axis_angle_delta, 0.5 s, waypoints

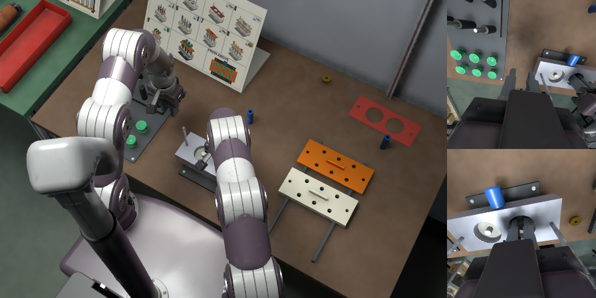R 417 112 74, 0 0 -100, 0 -100 0, 12. L 451 316 173, 0 0 -100, 1 -100 0, 25. Base. Camera -181 -307 1573, 38 26 -89, 52 -85 -3

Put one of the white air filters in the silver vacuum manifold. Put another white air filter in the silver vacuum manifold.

right position: 0.0 0.0 -0.1; rotation: -0.37 0.87 -0.33 0.4; gripper: 2.5
left position: 0.0 0.0 0.0; rotation: 0.20 0.32 0.93 0.6
base: 0.0 0.0 0.0
